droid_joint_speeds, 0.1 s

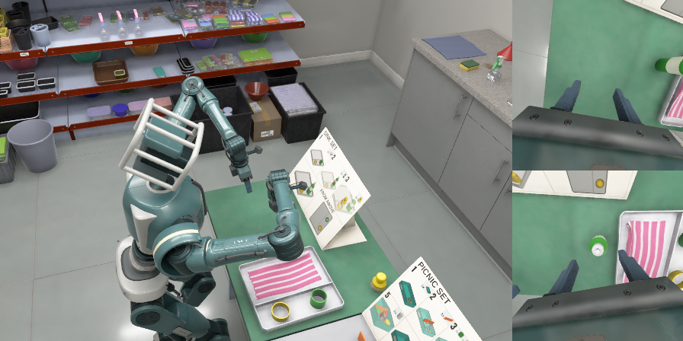R joints 112 25 -104 106 -81 76 -116, 440 -50 162, 17 5 -98, 25 -97 0, 74. L joints 130 46 -121 132 -82 69 -99, 363 161 153, 21 -1 -98, 1 -100 1, 60. Torso joints 346. Base. Camera -42 -1071 1390, 25 70 -67, 95 -31 3

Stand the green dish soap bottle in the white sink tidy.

[-0.13, -0.10, -0.38, -0.01, -0.23, -0.40, 0.08, 0.33, 0.01, 0.01, 0.00, 0.01, 0.00, 0.00, 0.00, 0.45, -0.002, 0.000, 0.000, 0.00]
